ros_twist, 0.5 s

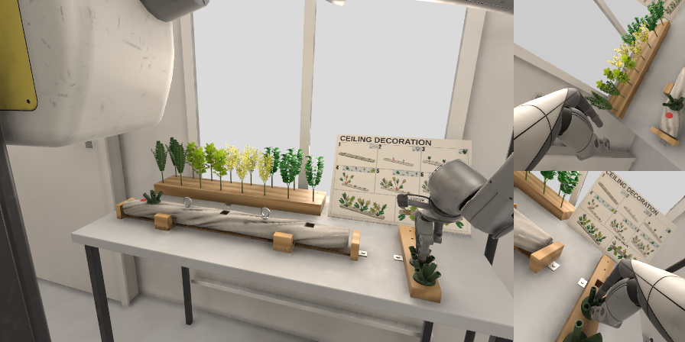R 473 -555 15, 0 0 -100, 100 -9 0, 4, tips 16 35 134, 17 64 136, 6 47 80, -11 43 71. L 614 389 290, 10 24 -97, -90 44 1, 11, tips 15 -31 134, 17 -70 135, 7 -47 80, -11 -44 71. Base. Camera -234 -334 397, 93 24 -27, 24 -97 0

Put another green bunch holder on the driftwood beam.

right_twist: {linear: {x: 0.000, y: 0.000, z: 0.000}, angular: {x: 0.00, y: 0.00, z: 0.00}}
right_gripper: {position: 0.000}
right_thumb: {thumb_x: 0.001, thumb_y: 0.016, thumb_z: -0.005}
right_index: {index_x: 0.003, index_y: -0.019, index_z: -0.006}
right_middle: {middle_x: 0.001, middle_y: 0.000, middle_z: -0.006}
right_ring: {ring_x: 0.000, ring_y: 0.000, ring_z: -0.004}
left_twist: {linear: {x: 0.000, y: 0.000, z: 0.000}, angular: {x: 0.00, y: 0.00, z: 0.00}}
left_gripper: {position: 0.011}
left_thumb: {thumb_x: 0.000, thumb_y: 0.000, thumb_z: 0.000}
left_index: {index_x: 0.000, index_y: 0.000, index_z: 0.000}
left_middle: {middle_x: 0.000, middle_y: 0.000, middle_z: 0.000}
left_ring: {ring_x: 0.000, ring_y: 0.000, ring_z: 0.000}
cmd_vel: {linear: {x: 0.000, y: 0.000}, angular: {z: 0.000}}
